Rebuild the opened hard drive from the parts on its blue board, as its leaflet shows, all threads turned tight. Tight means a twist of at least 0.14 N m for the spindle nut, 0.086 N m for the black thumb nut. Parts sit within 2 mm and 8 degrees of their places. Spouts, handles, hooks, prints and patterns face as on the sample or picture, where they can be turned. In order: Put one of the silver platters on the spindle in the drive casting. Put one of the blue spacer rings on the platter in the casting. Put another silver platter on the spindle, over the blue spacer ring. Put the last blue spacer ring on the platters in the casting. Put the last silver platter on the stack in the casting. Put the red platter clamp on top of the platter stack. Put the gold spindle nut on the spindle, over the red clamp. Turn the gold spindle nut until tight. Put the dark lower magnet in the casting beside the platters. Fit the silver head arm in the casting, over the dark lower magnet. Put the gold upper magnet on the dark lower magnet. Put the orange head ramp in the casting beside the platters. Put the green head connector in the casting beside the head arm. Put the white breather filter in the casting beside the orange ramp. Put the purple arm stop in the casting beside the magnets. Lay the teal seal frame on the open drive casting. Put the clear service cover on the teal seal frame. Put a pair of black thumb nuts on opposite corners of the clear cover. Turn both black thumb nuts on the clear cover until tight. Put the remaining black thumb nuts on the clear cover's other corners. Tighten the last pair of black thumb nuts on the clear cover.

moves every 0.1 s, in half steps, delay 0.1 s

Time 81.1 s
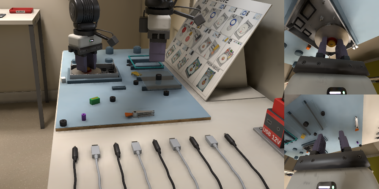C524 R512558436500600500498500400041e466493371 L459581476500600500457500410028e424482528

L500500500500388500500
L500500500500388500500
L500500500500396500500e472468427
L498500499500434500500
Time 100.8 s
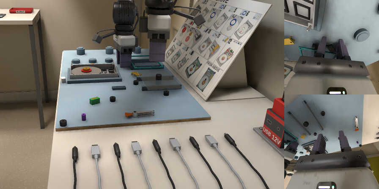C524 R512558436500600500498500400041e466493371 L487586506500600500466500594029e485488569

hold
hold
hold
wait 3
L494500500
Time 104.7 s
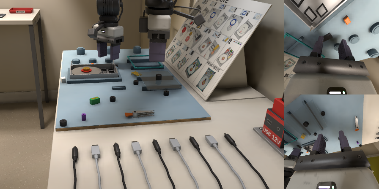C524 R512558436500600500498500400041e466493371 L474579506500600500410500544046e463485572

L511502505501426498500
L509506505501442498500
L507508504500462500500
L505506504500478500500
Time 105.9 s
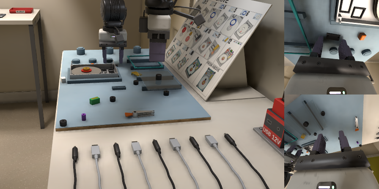C524 R512558436500600500498500400041e466493371 L477585508500600500401500489046e457486567

hold
hold
hold
R500500500500500500483 L500500500500500500460
L500500500500500500460
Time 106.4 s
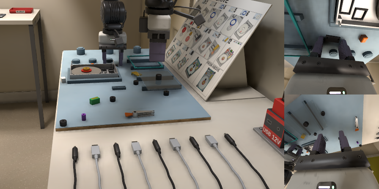C524 R512558436500600500498500400041e466493371 L477586508500600500401500489046e457486566

L500500500500500500460
L500500500500500500460
hold
hold
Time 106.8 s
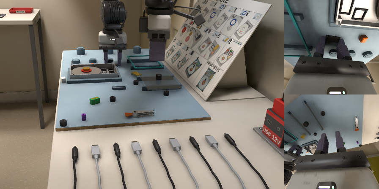C524 R512558436500600500498500400024e466493371 L477586508500600500401500489035e457486566

R496504493500498500500 L500492500
R491508476500494500500 L500480500
R481518454500490500500 L498462487e498492512
R472530435500484500500 L496444465500498500500e494496505
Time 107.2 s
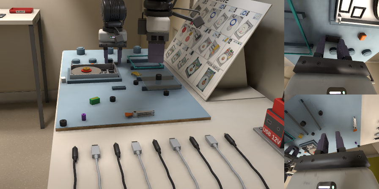C524 R510560432500600500502500400024e465491367 L476582507500600500401500489035e456485568

R464542418500480500500 L496442438500496500500
R462552411500478500500 L493454414500494500500
R464558418500480500500 L492472397500492500500
R473558437500486500500 L492492391500490500500
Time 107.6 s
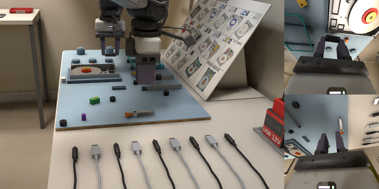C524 R502571414500600500517500401024e463484355 L475572490500600500401500485035e453489560

R486548464500492500500 L494512404500492500500
R494534486500496500500 L495528427500494500500
R499518498 L497532455
L498526479
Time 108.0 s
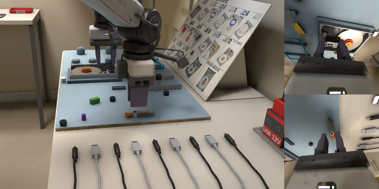C524 R500578409500600500521500402024e463484355 L474576474500600500402500480035e452494544

L500516494
R502500501 L500508500
hold
hold
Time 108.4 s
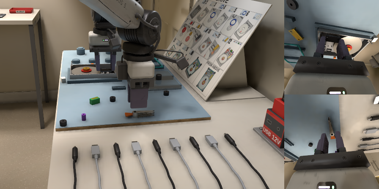C524 R500579409500600500521500402024e463484355 L474579473500600500402500480035e453494542

hold
R498516499 L500504500500498500500
R498530499500502500500 L498508499
R498528499 L498510499
R499516502 L500508500
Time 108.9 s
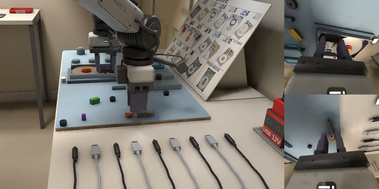C524 R500583409500600500520500402024e463486357 L474580473500600500402500480035e453494542

R500508500 L502508499
L500508500
hold
hold
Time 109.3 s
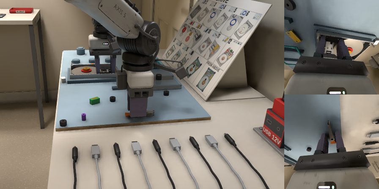C524 R500584409500600500520500402024e463486358 L474582473500600500402500480035e453495541

hold
R500500500500500500476 L500500500500500500510
L500500500500500500504
hold
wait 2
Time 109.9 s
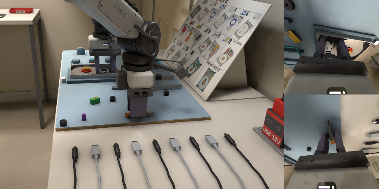C524 R500584409500600500520500402014e463486358 L474582473500600500402500480039e453495541

hold
hold
hold
R499486502 L500486500
R496470507500496500500 L503470505
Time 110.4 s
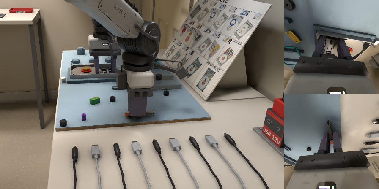C524 R500583409500600500520500402013e463486357 L474581473500600500402500480039e453495541

R487456528500480500500 L516456524
R479452554500462500500e510498495 L534448546
R472456579500448500500 L552452570
R466466590500440500500 L562462584
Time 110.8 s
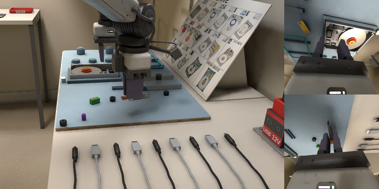C524 R496573419500600500544500410013e464485356 L480570482500600500402500480039e454492552

R462478597500436500500 L566470591
R461484599499434502500 L568476594
R461490599499432502500 L568480592
R462494597502432501500 L568484592
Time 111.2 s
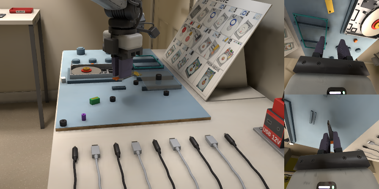C524 R487570440500600500581500441013e468492368 L494565501500600500402500480039e461486569

R460500597502434501500 L568488592
R462504597500436500500e533528577 L567492589
R461510599500434500500 L558494578
R463514593500436500500 L546498562
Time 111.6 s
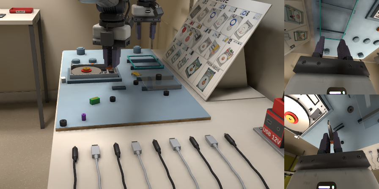C524 R479571461500600500599500487013e474498384 L508563520500600500402500480039e469479581

R466520577499446502500 L530504538
R476526559500460500500 L514506521
R486526533500476500500 L506504508
R493518517502488501500
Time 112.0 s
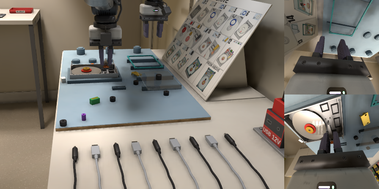C524 R474576475501600500598500518013e477500398 L512563526500600500402500480039e472477584

R497510503
hold
hold
hold
R500506500
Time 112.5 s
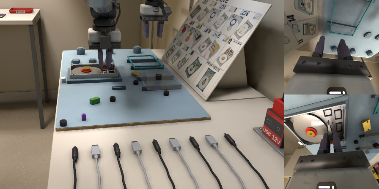C524 R473577475500600500598500520013e478500399 L512563526500600500402500480039e472477584

R500510500
R500510500
R500510500
R500512500
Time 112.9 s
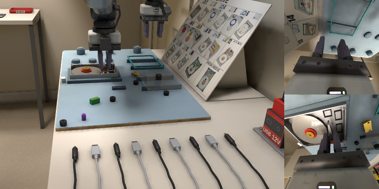C524 R473579475500600500598500520013e478500400 L512563526500600500402500480039e471477584

R500512500
R500510500
R500510500
hold
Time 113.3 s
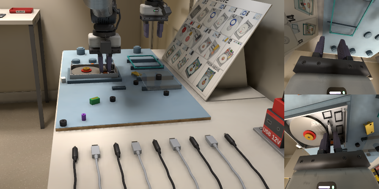C524 R474581475500600500598500520013e477500401 L512563526500600500402500480039e471477584

hold
hold
R500500500498500501510
R500500500498500501506
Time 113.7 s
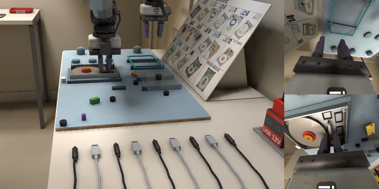C524 R473582475500600500598500520013e477500402 L512563526500600500402500480039e471477584

R500500500500500500500
hold
hold
hold
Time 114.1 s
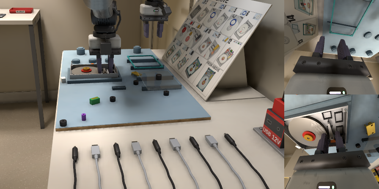C524 R473582475500600500598500520019e477500402 L512563526500600500402500480039e471477584

hold
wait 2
R504490501500500500517
R510480503
R534478511
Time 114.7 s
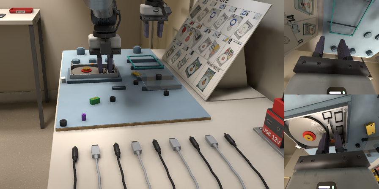C524 R474580475500600500598500520019e478500401 L512563526500600500402500480039e471477584

R559484518
R578490526
R582498527e552496528
R572504524500498500500
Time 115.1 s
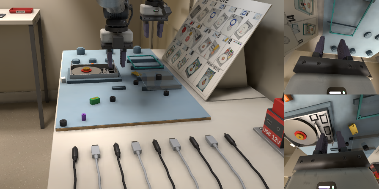C524 R487577479500600500598500520036e486500405 L512563526500600500402500480039e471477584

R559508518
R534510511
R519510506
R508506502
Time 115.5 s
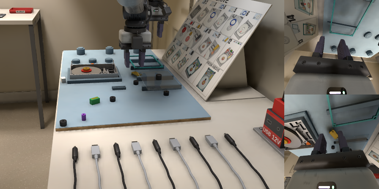C524 R497579483500600500598500521036e491499409 L512563526500600500402500480039e471477584

hold
hold
R498514499
R498526499
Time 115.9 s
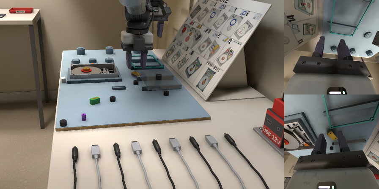C524 R498580483500600500598500521036e491499410 L512563526500600500402500480039e471477584

R499526502
R499520502
hold
hold
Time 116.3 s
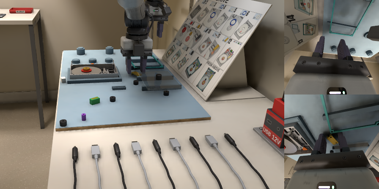C524 R498585483500600500598500521036e491499412 L512563526500600500402500480039e471477584

R500500500
hold
R500500500500500500464
hold
hold
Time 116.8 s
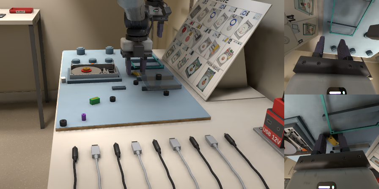C524 R498585483500600500598500521034e491499412 L512563526500600500402500480039e471477584

hold
hold
hold
hold
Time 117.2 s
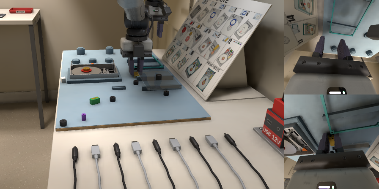C524 R498585483500600500598500521017e491499412 L512563526500600500402500480039e471477584

R498500499
R496500499
R489500496
R484500497
R484500497
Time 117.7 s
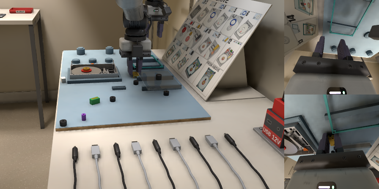C524 R496585482500600500598500521017e490499411 L512563526500600500402500480039e471477584

R488500498
R494500498
hold
hold
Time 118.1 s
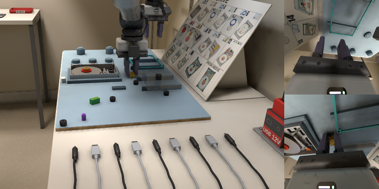C524 R494585482500600500598500521017e489499411 L512563526500600500402500480039e471477584

R500500500500500500529
hold
hold
hold
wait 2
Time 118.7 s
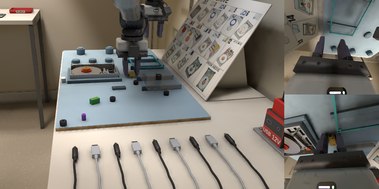C524 R494585482500600500598500521035e489499411 L512563526500600500402500480039e471477584

hold
hold
R500498500
R500484500500498500500
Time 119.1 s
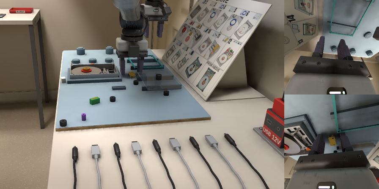C524 R494585482500600500598500521046e489499411 L512563526500600500402500480039e471477584

R501470498500492500500
R499460498500468500500
R497458495500442500500
R496468493500422500500
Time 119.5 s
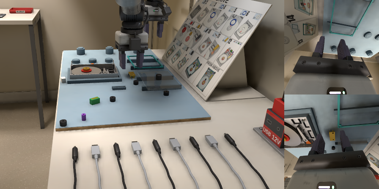C524 R494577482500600500590500543046e493499406 L512563526500600500402500480039e471477584

R494482492500412500500
R492494491500410500500e561486500
R492502491500410500500
R496508493500410500500
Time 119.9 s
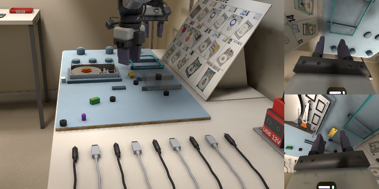C524 R493575480501600500545500589046e505496406 L512563526500600500402500480039e471477584

R494512492499412502500
R495514494499424502500
R495514494500440500500
R497512497500460500500
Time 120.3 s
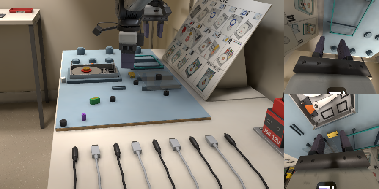C524 R492578478500600500490500600046e513493409 L512563526500600500402500480039e471477584

R499510498500476500500
hold
hold
hold
